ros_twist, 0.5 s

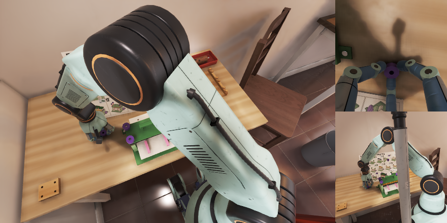R 377 347 20, -1 0 -100, 38 92 0, 24, tips 0 -19 147, 18 10 147, -18 10 147. Base. Head -22 60. Camera 39 185 642, 46 -19 -87, -37 -93 0

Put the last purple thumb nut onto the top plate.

twist: {linear: {x: 0.000, y: 0.000, z: 0.000}, angular: {x: 0.00, y: 0.00, z: 0.00}}
gripper: {position: 0.007}
thumb: {thumb_x: 0.000, thumb_y: 0.025, thumb_z: -0.011}
index: {index_x: -0.031, index_y: -0.018, index_z: -0.015}
middle: {middle_x: 0.030, middle_y: -0.017, middle_z: -0.016}
cmd_vel: {linear: {x: 0.000, y: 0.000}, angular: {z: 0.000}}
head: {pan: 0.00, tilt: 0.00}
